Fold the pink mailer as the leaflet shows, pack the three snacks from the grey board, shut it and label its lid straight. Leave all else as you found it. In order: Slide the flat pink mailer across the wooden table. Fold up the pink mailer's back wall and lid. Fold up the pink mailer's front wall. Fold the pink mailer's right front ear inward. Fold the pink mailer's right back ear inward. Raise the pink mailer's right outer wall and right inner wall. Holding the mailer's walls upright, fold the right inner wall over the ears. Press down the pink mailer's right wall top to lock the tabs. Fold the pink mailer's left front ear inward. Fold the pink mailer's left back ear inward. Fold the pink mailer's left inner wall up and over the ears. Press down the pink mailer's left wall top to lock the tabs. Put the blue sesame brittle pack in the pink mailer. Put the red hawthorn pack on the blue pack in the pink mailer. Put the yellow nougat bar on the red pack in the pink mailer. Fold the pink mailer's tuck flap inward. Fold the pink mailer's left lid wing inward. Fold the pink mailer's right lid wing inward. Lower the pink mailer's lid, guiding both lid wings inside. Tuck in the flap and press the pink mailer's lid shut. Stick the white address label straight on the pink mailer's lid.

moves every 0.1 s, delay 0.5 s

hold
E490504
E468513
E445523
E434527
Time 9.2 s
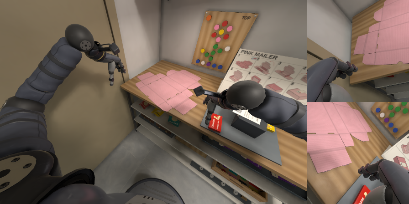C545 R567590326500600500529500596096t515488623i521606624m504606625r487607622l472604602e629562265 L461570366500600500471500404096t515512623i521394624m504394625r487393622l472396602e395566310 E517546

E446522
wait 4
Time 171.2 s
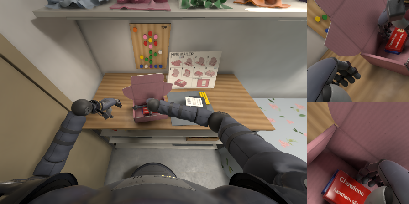C552 R499658356500600500485500599070t515504624i521589625m504589625r488590622l472592608e578600301 L447634338503600506458507410062t515492624i521414625m504415625r487414622l473412610e403618247 E500553

R521477496501511501500
R540483495501520502500
R550487494502525502500
R551488494502527502500e526502488
R550487494502527503500e525500488
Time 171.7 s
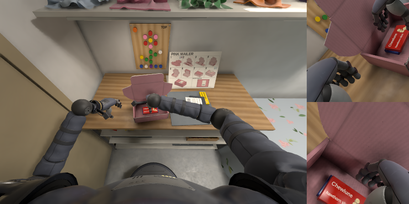C552 R499644355500600501485499599070t515504624i521589625m504589625r488590622l472592608e581595304 L447634338503600506458507410062t515492624i521414625m504415625r487414622l473412610e403618247 E500553

R549487494502526503500e524500487
R550488495502526502500e522500487
R551489498502526502500e521499487
R550492504502525502500e519497488
R549495510502523502500e517496489
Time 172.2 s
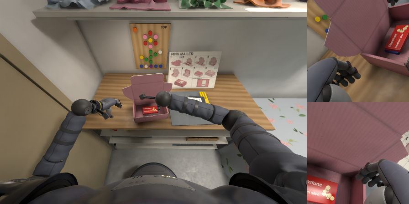C552 R521635352497600505525496597070t515504624i521589625m504589625r488590622l472592608e594596298 L447634338503600506458507410062t515492624i521414625m504415625r487414622l473412610e403618247 E500553

R548500517502521501500e515496491
R546502522502519501500e512495494
R545503525501518502500e509495496
R544503525501517502500e506495498
R544504525502517501500e504496500
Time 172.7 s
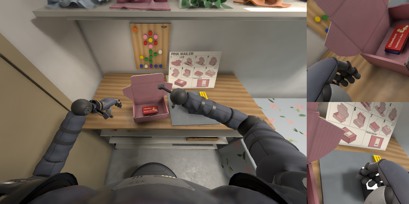C552 R548629352495599511567495574070t515504624i521589625m504589625r488590622l472592608e606595291 L447634338503600506458507410062t515492624i521414625m504415625r487414622l473412610e403618247 E500553

R544503525503518501500e502496502
R544503525502518501500e500495504
R544503525502517501500
R544504525502517502500
R544503525502517502500
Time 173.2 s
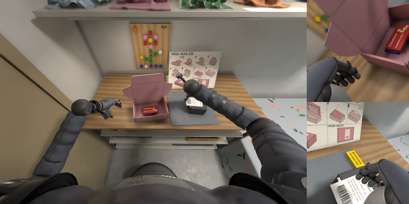C552 R573630364496599515588496547070t515504624i521589625m504589625r488590622l472592608e611592289 L447634338503600506458507410062t515492624i521414625m504415625r487414622l473412610e403618247 E500553

R544503525502517501500
R540503523502516501500
R525502514502510500500
R508500505501504500500
hold
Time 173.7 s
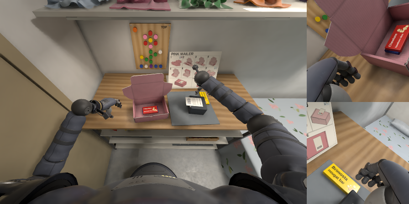C552 R597632378499598519599498516070t515504624i521589625m504589625r488590622l472592608e609590293 L447634338503600506458507410062t515492624i521414625m504415625r487414622l473412610e403618247 E500553

hold
hold
hold
hold
R500500500
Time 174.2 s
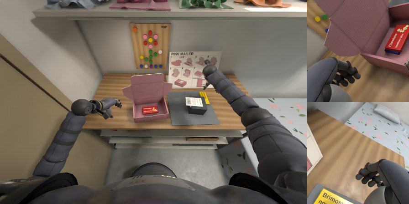C552 R611633385501598521600500497070t515504624i521589625m504589625r488590622l472592608e605588297 L447634338503600506458507410062t515492624i521414625m504415625r487414622l473412610e403618247 E500553

hold
hold
R497523498500504500500
R494544495500508500500e484513502
R494549495500507500500e483514502
R497541497500505500500e484511502
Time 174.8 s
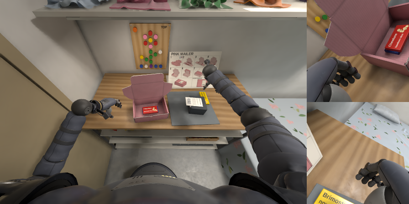C552 R611633385501598521600500497070t515504624i521589625m504589625r488590622l472592608e605588297 L447634338503600506458507410062t515492624i521414625m504415625r487414622l473412610e403618247 E500553

R498535498
R500528499
R500516499
R500505500
R500500500
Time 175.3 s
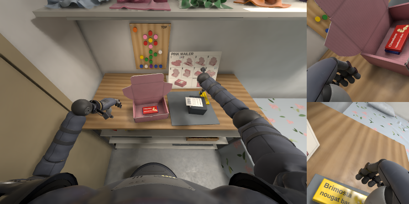C552 R609652384503598520599500487070t515504624i521589625m504589625r488590622l472592608e598593298 L447634338503600506458507410062t515492624i521414625m504415625r487414622l473412610e403618247 E500553

hold
hold
hold
Rt500506500i500495500m500495500r500495500l500495501
hold
Ri500495500m500495500l500494501
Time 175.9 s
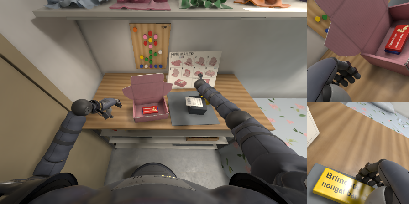C552 R609660384503598520599500487070t515504624i521589625m504589625r488590622l472592608e594595299 L447634338503600506458507410062t515492624i521414625m504415625r487414622l473412610e403618247 E500553

Rt500505500i500495500m500495500r500495500l500495500
Rt500505500i500495500m500495500r500495500
Ri500495500m500495500r500495500l500496500
Rt500504500i500495500m500495500r500495500l500496500
Rt500504500i500495500m500495500r500495500l500496500
Rt500504500i500495500m500499500r500495500l500496500
Rt500501500i500499500r500499500l500495500
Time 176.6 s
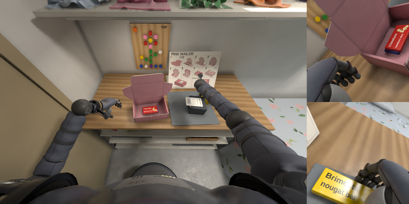C552 R609660384503598520599500487056t515511624i521582625m504583625r488583622l473584610e594595299 L447634338503600506458507410062t515492624i521414625m504415625r487414622l473412610e403618247 E500553

Rt501507500i500498500m500499500r500499500
Rt501513498i500495499m500497499r500498499
Rt501515498i500493499m500496499l500500499
Rt501515498i500491499m500495499
R500497500m500494500l500499500
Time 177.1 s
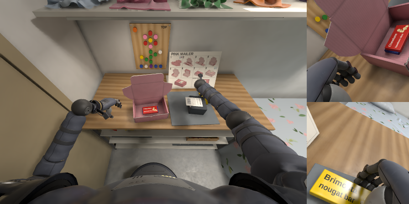C552 R609660384503598520599500487048t515515624i521577626m504578625r488578622l472577609e594595299 L447634338503600506458507410062t515492624i521414625m504415625r487414622l473412610e403618247 E500553

R500491500
R500484500m500495499
R500477500l500499500
R500479500
R500488500
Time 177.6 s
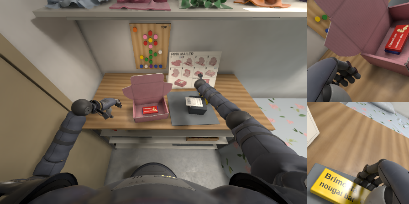C552 R609660383503598520599500487045t515517624i521576626m504577625r488578621l472576609e595595299 L447634338503600506458507410062t515492624i521414625m504415625r487414622l473412610e403618247 E500553

hold
hold
hold
R499477500
R498455499t499514497l500499500e515486500
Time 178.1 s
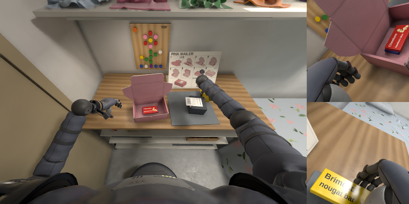C552 R609651384503598520599500487045t515517624i521576626m504577625r488577621l473575609e598593298 L447634338503600506458507410062t515492624i521414625m504415625r487414622l473412610e403618247 E500553

R494447496501497500500e520484498
R487454491500492500500
R475471484499484500500
R464488478499478500500
R459498474500475500500
R458500474500474500500
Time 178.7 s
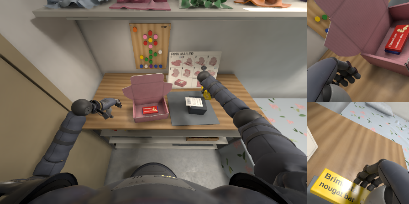C552 R608639383503598521599500487044t515517624i521576626m504577625r488578621l473574609e603589298 L447634337503600506458507410062t515492624i521414625m504415625r487414622l473412610e403618247 E500553

R458501474500474500500e514502484
R458500475499474500500
R458500475499474501500
R458500475500475501500
R459500475500475501500
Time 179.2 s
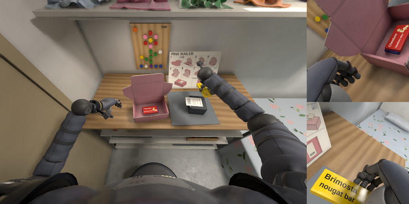C552 R591628373496598521597499523045t515517624i521576626m504577625r488577621l473574609e612591289 L447634338503600506458507410062t515492624i521414625m504415625r487414622l473412610e403618247 E500553

R458500476499474500500e504500496
R455501479499474500500e500500501
R452502485500475501500e494503505
R450505492500476501500e487505510
R449506498500477500500
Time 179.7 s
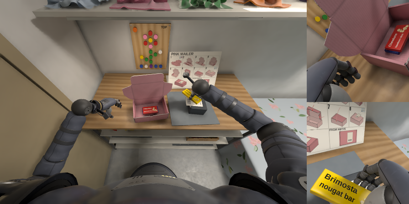C552 R568628360487598516576499565045t515517624i521576626m504577625r488577621l473574609e617592282 L447634338503600506458507410062t515492624i521414625m504415625r487414622l473412610e403618247 E500553

R448508503500478500500
R448508506500479501500
R448508507500480501500
R448509507500480500500e471503519
R450511507500481500500e470501519
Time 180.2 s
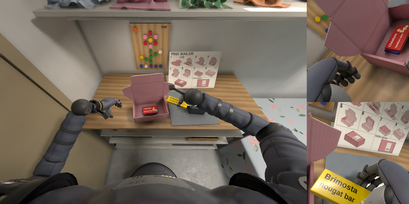C552 R543630351481598508538500592045t515517624i521576626m504577625r488577621l473574609e612594287 L447634338503600506458507410062t515492624i521414625m504415625r487414622l473412610e403618247 E500553

R454514507500483500500e472502515
R470523507500488501500e479506506
R486532506e488510498
R498532503500499501500
R501527501
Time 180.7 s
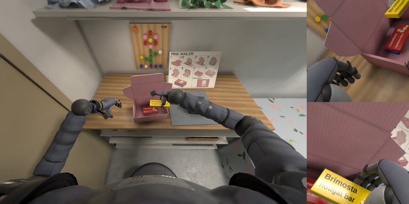C552 R514635354480598500500500600045t515517624i521576626m504577625r488578621l473574609e596597297 L447634338503600506458507410062t515492624i521414625m504415625r487414622l473412610e403618247 E500553

R501521501
R500517500
R500510500
hold
hold
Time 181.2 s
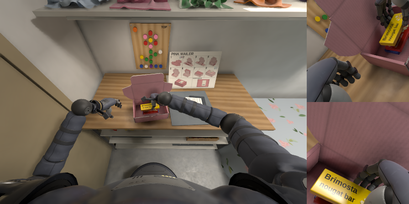C552 R503649357480598496485500599045t515517624i521576626m504577625r488578621l473574609e589601297 L447634338503600506458507410062t515492624i521414625m504415625r487414622l473412610e403618247 E500553

hold
Rt500511499i499494499m501497500r500499500
Rt500504500i500498500m500499500
Rt500499500i500501500m500501500r500501500l500501500
Rt500498500i500502500m500502500r500502500l500503500
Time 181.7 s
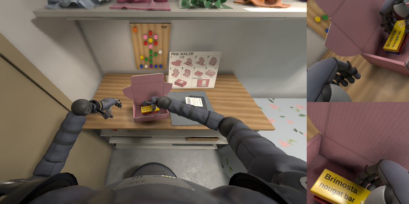C552 R503654357479598497485500599045t515517624i521576626m504577625r488577621l473574609e588603296 L447634338503600506458507410062t515492624i521414625m504415625r487414622l473412610e403618247 E500553

Rt500497500i500503500m500504500r500504500l500504500
Rt500496500i500504500m500504500r500505500l500504500
Rt500494500i500507500m500506500r500506500l499512500
Rt500496500l500511500
Rl500506500
hold
R501497500
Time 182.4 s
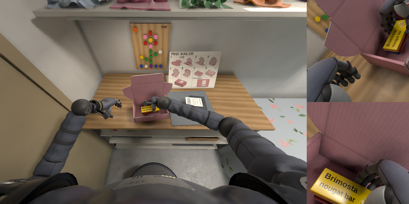C552 R503655357480598497485500599052t515513624i521579626m504580625r487581621l473578609e588603295 L447634338503600506458507410062t515492624i521414625m504415625r487414622l473412610e403618247 E500553

R501485498
R501472496
R500465496e506487508
R500467496e505486509
R500479497
hold
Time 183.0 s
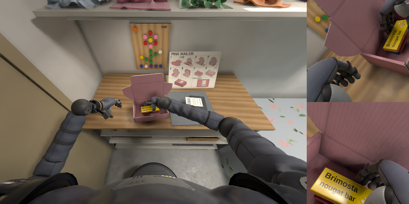C552 R504654357480598497485500599061t515509624i521585626m504585625r487585621l473587609e589602296 L447634338503600506458507410062t515492624i521414625m504415625r487414622l473412610e403618247 E500553

hold
hold
R503480495505498497500t500510500i500492500m500492500r500491500l500492500 L499499508500496494500t500492500i500508500m500508500r500508500l500506500
R505460489510497495500t500513500i500489500m500488500r500488500l500488500 L497498517500491488500t500488500i500512500m500512500r500512500l500510500
R506451486513496494500t500513500i500488500m500488500r500488500l500489500 L497497520500489485500t500488500i500512500m500512500r500512500l500510499
